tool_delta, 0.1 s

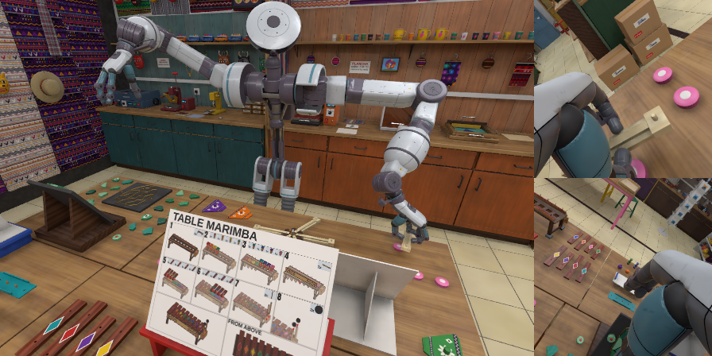R -549 157 1056, 0 100 0, -37 0 -93, 119, tips 21 -14 152, 30 130 154, 6 130 155. L 563 676 857, 2 100 0, -88 2 48, 10, tips 24 -36 133, 26 -78 135, 9 -54 82. Base. Camera 1536, 0 43 90, 100 -1 0

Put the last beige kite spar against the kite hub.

R500501501500500500500t500500500 L506564494499500535490t501492498i501508497m500500497 B500500500
